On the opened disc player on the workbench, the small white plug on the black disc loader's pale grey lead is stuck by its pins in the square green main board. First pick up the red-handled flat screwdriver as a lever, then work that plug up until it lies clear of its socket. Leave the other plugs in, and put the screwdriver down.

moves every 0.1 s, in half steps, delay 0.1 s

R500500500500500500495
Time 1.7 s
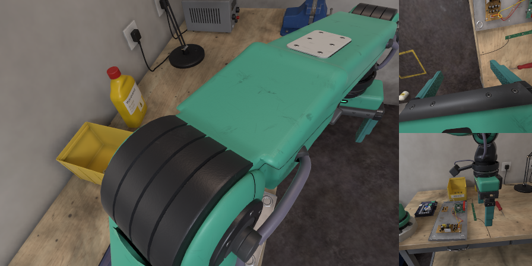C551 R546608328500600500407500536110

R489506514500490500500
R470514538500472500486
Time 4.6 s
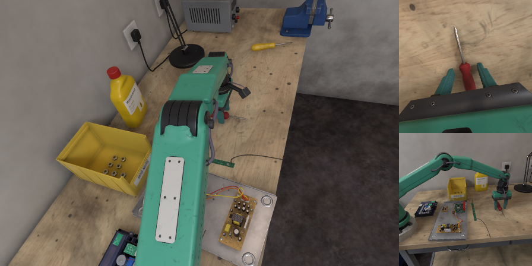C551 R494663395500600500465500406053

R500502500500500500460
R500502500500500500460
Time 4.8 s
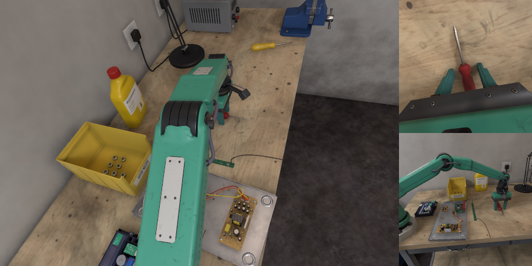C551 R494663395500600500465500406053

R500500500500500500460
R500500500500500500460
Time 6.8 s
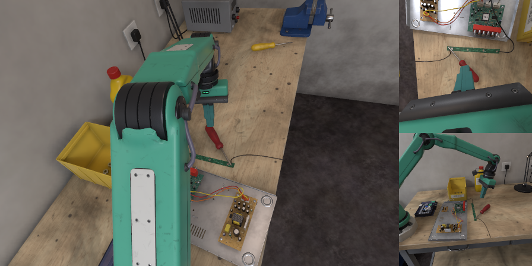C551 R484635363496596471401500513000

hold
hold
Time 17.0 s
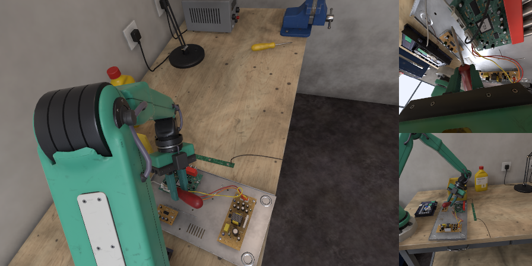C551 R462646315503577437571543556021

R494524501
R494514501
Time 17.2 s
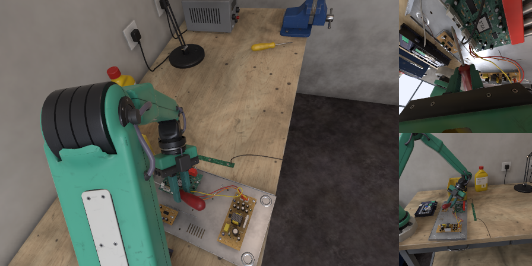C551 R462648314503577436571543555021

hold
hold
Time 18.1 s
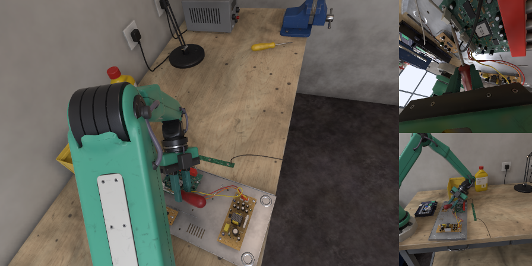C551 R462650315503567426570552549021

R481500508498498493500
R478502508499496494500
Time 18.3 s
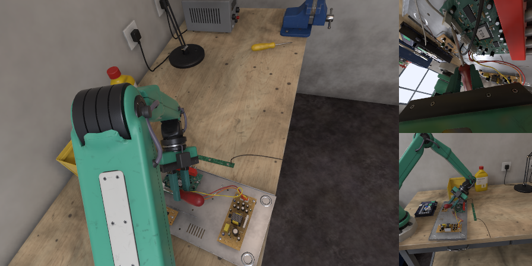C551 R461650315504565424571551548021

R475506509501496496500
R476508511502496494500
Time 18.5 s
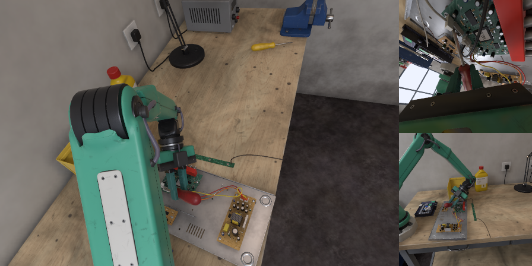C551 R460649316506564424572550548021

R476506511502496494500
R479506511
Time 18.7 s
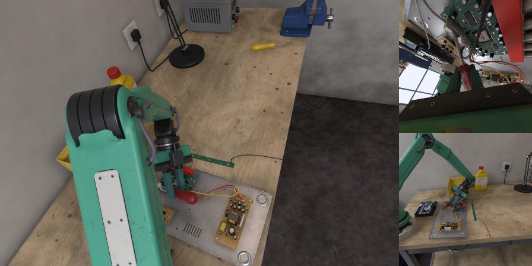C551 R458650317507564424572549549021

R483506509502498497500
hold
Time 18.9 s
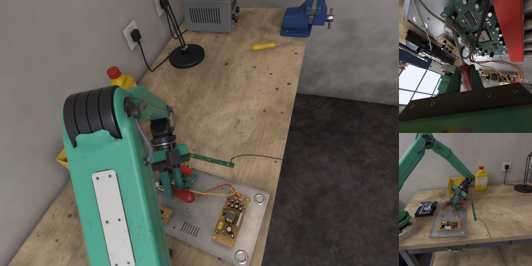C551 R456650318509565424572548550021

R495506503
hold
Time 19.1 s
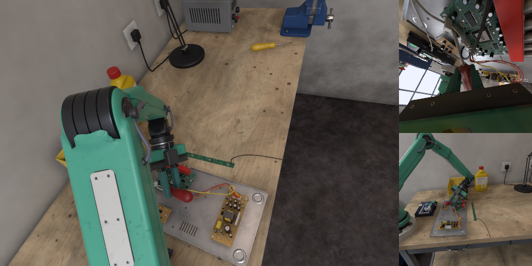C551 R455650318510565424573547550021

hold
R502500497503502500500
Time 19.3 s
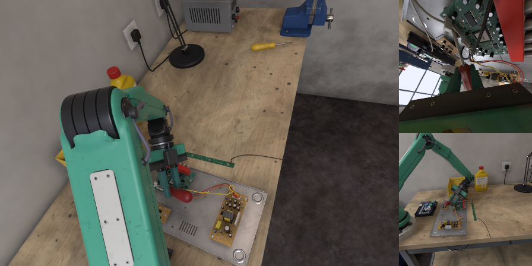C551 R455650318510565424573547550021

R505494491505504497500
R506492487514506496500
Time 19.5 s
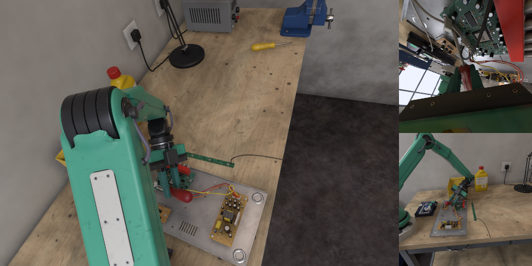C551 R455650318510565425573547550021

R507496485522508497500
R501502486529508495500
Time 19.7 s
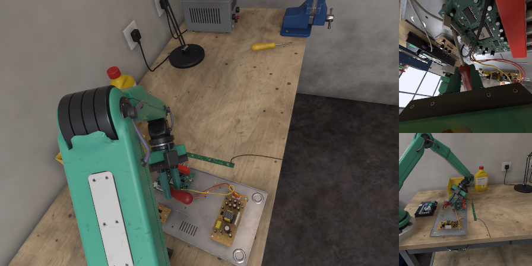C551 R456649317509567426574545550021

R496508489531508493500
R495508493524506496500
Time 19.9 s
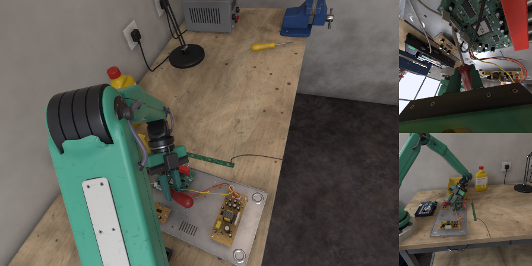C551 R456649316508573432576540552021

hold
hold
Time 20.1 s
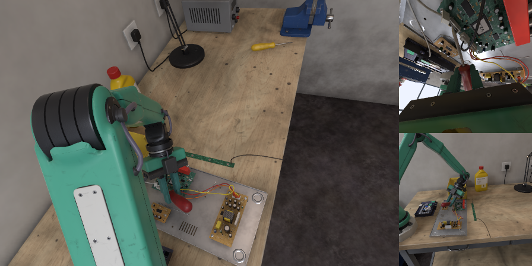C551 R455650315508578438577534553021

hold
hold
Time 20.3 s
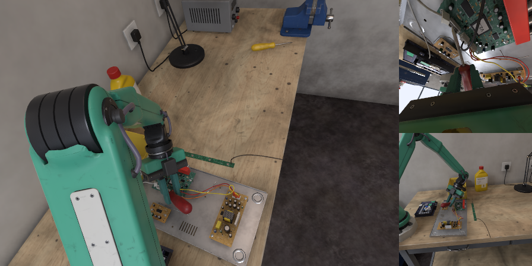C551 R455650315508579439578533554021

R496500502
R491500505500498500500
R487502507500496500500
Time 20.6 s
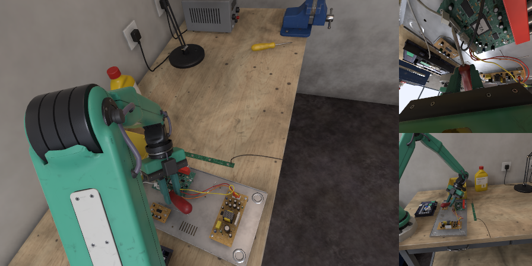C551 R455650315508579439578533554021

R487502507
R487504507501498498500
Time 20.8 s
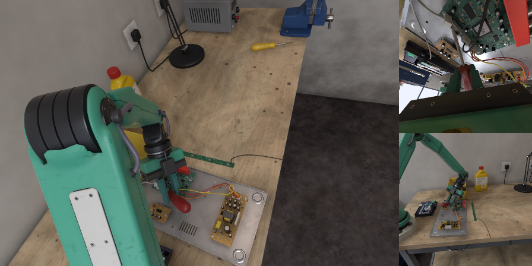C551 R454651315509579440577533554021

R487506507
hold
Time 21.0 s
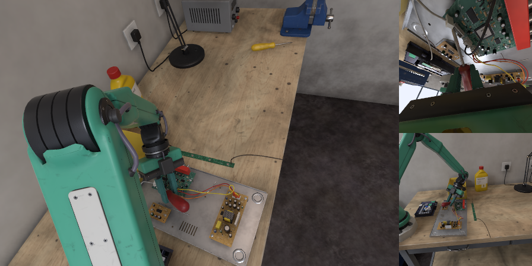C551 R453651316509579440577533555021

R493504502
R497502500500500500500
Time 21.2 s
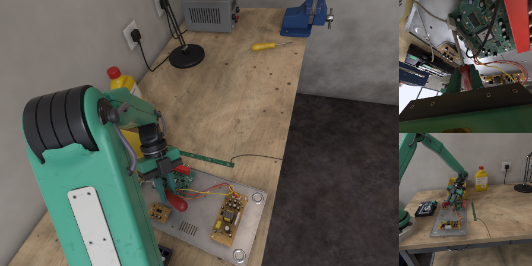C551 R452651317510579440577532555021

hold
R500500500
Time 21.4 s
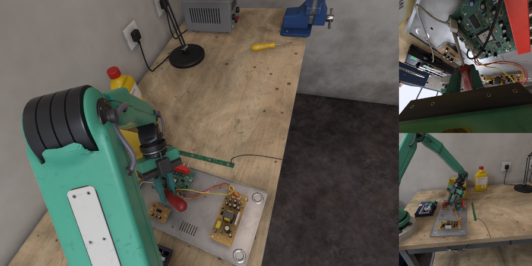C551 R452652317510580440577532556021

hold
hold
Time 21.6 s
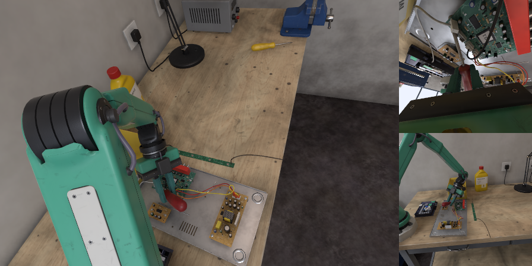C551 R452652317510580440577532556021

R507496495
R512492491499502502500
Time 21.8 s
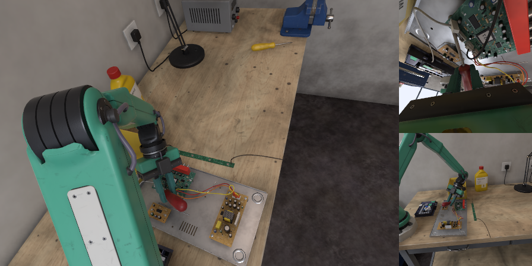C551 R452652317510580440577532556021

R517492491498502503500
R517494495496502502500
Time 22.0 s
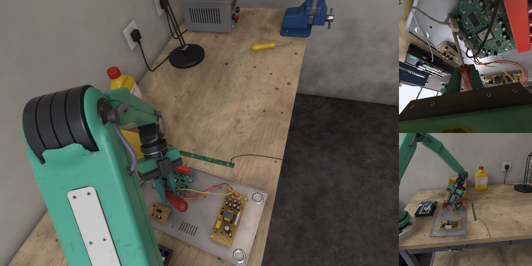C551 R453651316510579440577532555021

R513500503
R508504509
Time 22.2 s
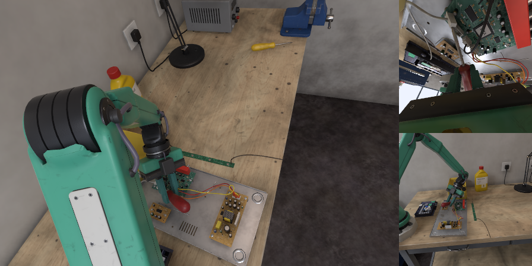C551 R454651315509579439577533554021

R505504509499500502500
hold
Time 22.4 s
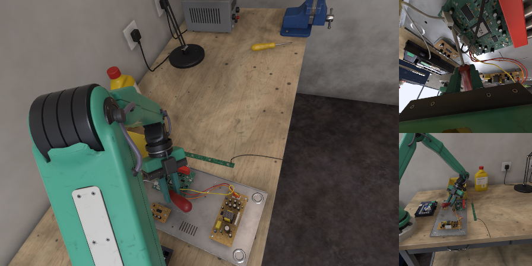C551 R455651316508579439577534554021

hold
hold
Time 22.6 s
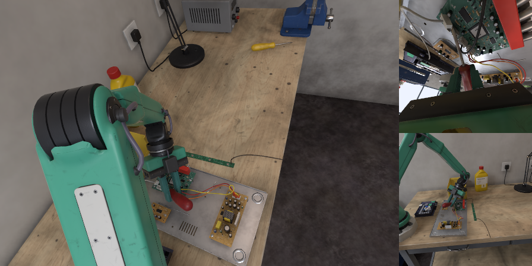C551 R456651317508578438577535554021

hold
hold
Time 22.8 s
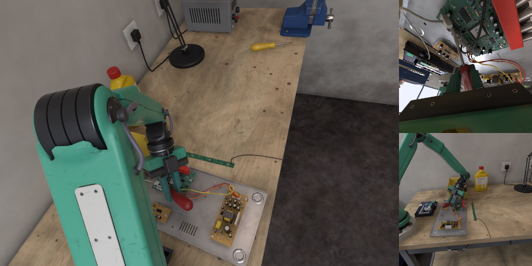C551 R456651317508578438577535554021

hold
hold
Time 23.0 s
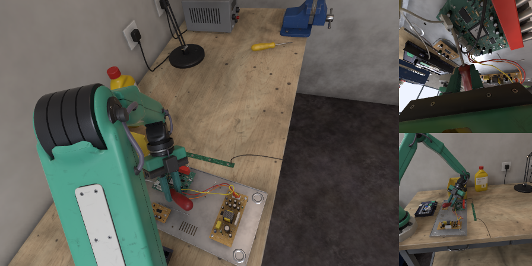C551 R456651317508578438577535554021

hold
hold
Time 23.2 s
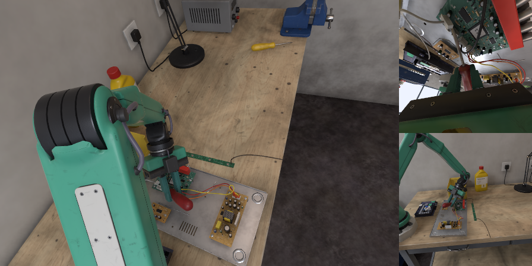C551 R456651317508578438577535554021

hold
hold
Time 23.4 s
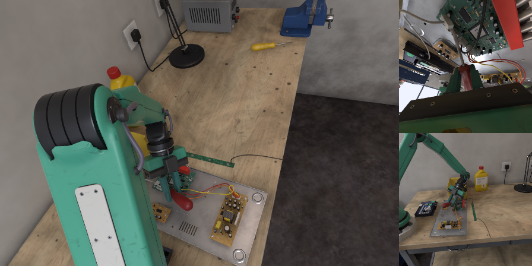C551 R456651317508578438577535554021

hold
R499500502
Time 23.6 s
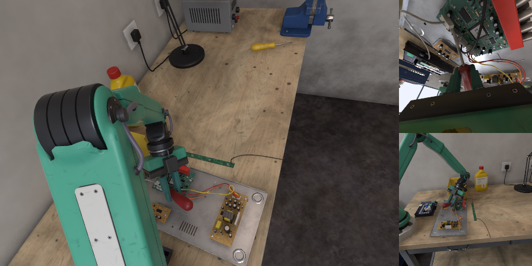C551 R456651317508578438577535554021

R496502505
R492502507501500498500
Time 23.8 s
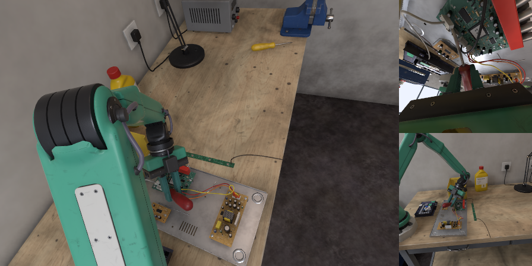C551 R456651317508578438577535554021

R488502506502500497500
R483502505502498497500
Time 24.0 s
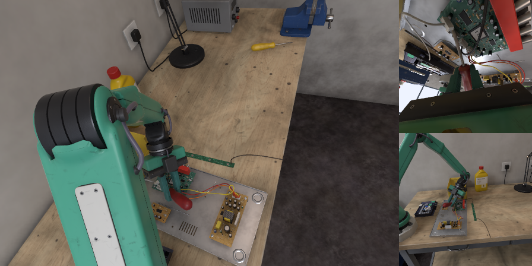C551 R455651317508579439577534554021

R483502505502498497500
R488502503
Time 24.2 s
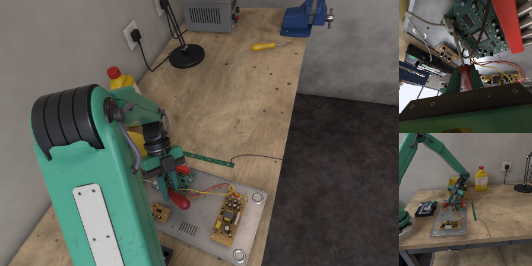C551 R453652318509579439577533555021

hold
R497500500
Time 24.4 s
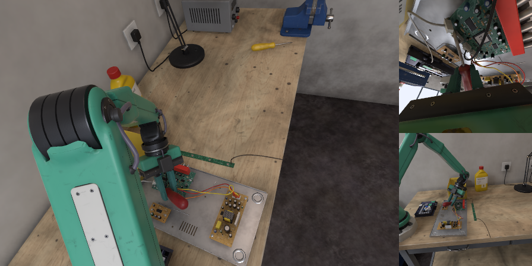C551 R453652318510579440577532555021

hold
hold
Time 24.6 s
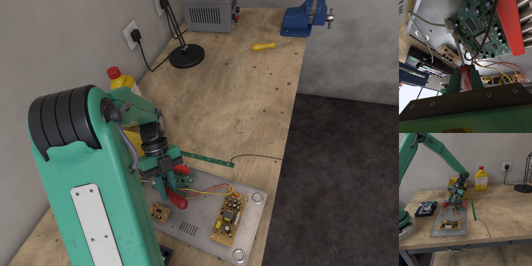C551 R452652318510579440577532555021

R490500500502502497500
R483502499506504492500
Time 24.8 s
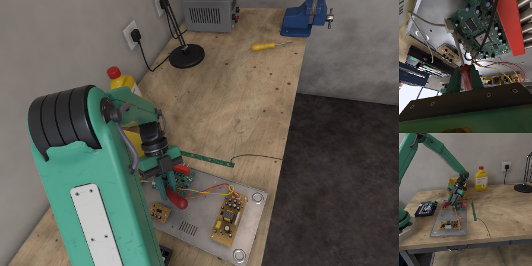C551 R452652318510579440577532555021

R476504499507506491500
R477504500507506491500
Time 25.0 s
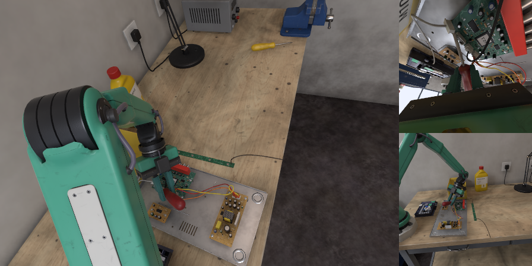C551 R451652318511580441578529555021

R484504500505504494500
R493502499
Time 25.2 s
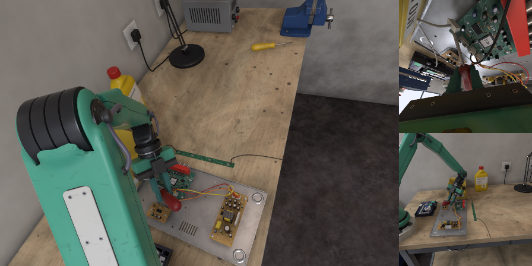C551 R449652318512581443580526554021

hold
hold
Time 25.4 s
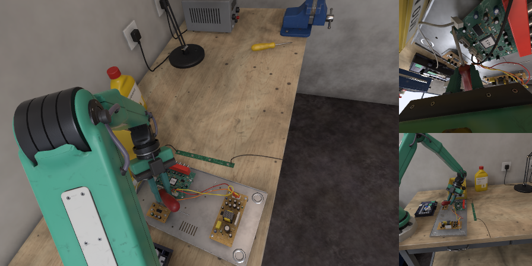C551 R448653318512581443581525553021

hold
R519482489500506500500
R538460481500512500500
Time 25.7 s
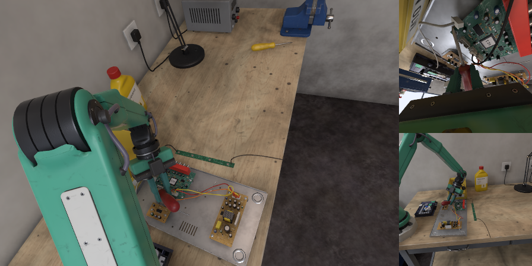C551 R448653318512581443581525554021

R554424479500514503500
R555404488501506511500
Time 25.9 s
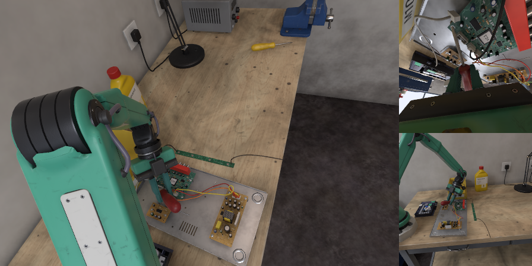C551 R451650316511581443582525551021

R549416513503482525500
R539444538506456541500
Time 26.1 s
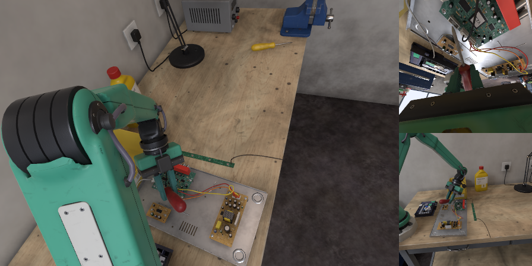C551 R456643315507582443583526549021

R534472557509436550500
R531488565512428553500
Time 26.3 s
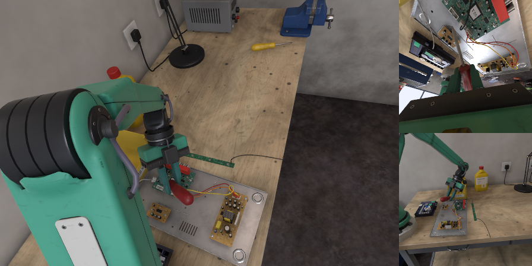C551 R459637318504583445575534557021

R530494569513424551500
R528494571514422550500
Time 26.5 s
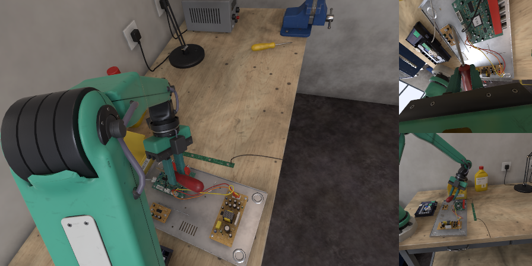C551 R462635323502586448556542571021

R528494571516418548500
R528494571517416546500
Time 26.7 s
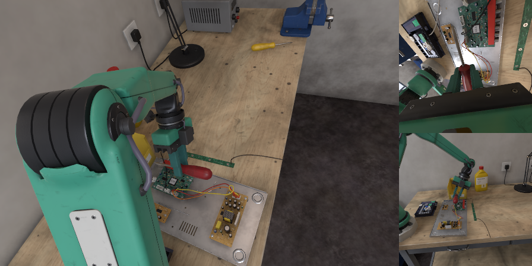C551 R465635329500588452533545583021

R530494572517416544500
R530494572516414541500
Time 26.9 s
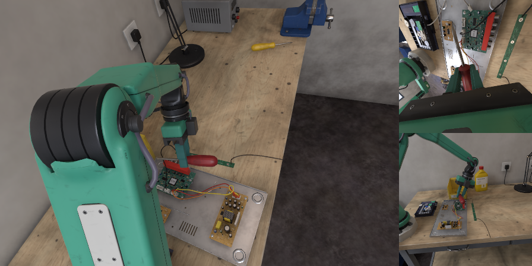C551 R467635335499590456505544590021

R530496572518412539500
R528496571517412536500
